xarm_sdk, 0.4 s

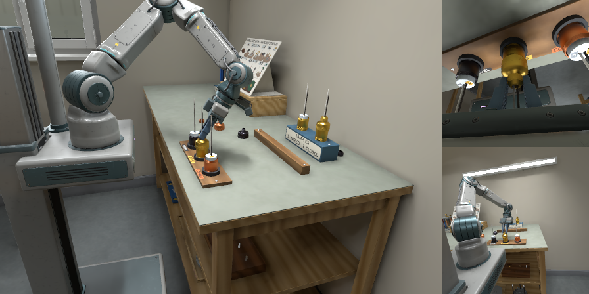R 395 -55 100, -49 11 -87, -22 -98 0, 24. Base. Camera 215 -931 432, 25 89 -39, 97 -26 2
arm.set_servo_cartesian([395.4, -54.6, 99.7, 179.8, 30.1, -12.7])
arm.set_gripper_position(182)
base.move(0.0, 0.0, 0.0)

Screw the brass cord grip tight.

arm.set_servo_cartesian([395.4, -54.6, 99.6, 179.8, 30.1, -13.2])
arm.set_gripper_position(298)
